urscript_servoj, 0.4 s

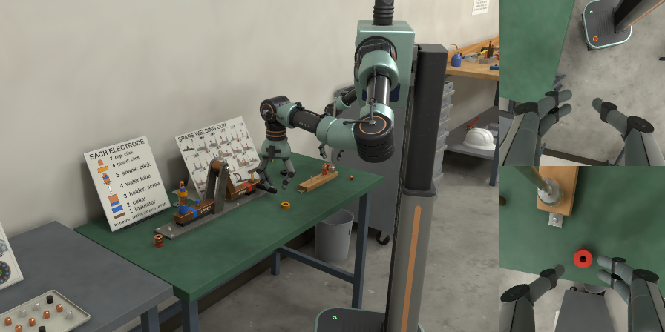R joints -31 57 70 70 -50 -6, 211 -618 58, 0 0 -100, 97 -26 0, 48, tips 0 -34 145, 12 31 146, -12 31 146. L joints -12 64 129 64 -96 20, 343 363 315, -1 -2 -100, -97 25 1, 29, tips 0 24 145, 12 -22 146, -12 -22 146. Torso joints 881. Base. Camera 137 1819 940, 18 -92 -36, -98 -19 -1
servoj([-0.5469, 0.9921, 1.2288, 1.2131, -0.8701, -0.1124]) # right
rq_move(158) # right
set_thumb([0.000, -0.034, 0.145]) # right
set_index([0.012, 0.031, 0.146]) # right
set_middle([-0.012, 0.031, 0.146]) # right
servoj([-0.2026, 1.1221, 2.2539, 1.1168, -1.6813, 0.3575]) # left
rq_move(196) # left
set_thumb([0.000, 0.024, 0.145]) # left
set_index([0.012, -0.022, 0.146]) # left
set_middle([-0.012, -0.022, 0.146]) # left
set_torso([0.881])
set_base([0.000, 0.000, 0.0000])

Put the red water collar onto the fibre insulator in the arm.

servoj([-0.5487, 0.9929, 1.2339, 1.2082, -0.8708, -0.1061]) # right
rq_move(151) # right
set_thumb([0.000, -0.035, 0.145]) # right
set_index([0.012, 0.034, 0.146]) # right
set_middle([-0.012, 0.034, 0.147]) # right
set_index([0.012, -0.023, 0.146]) # left
set_base([0.000, 0.000, -0.0001])
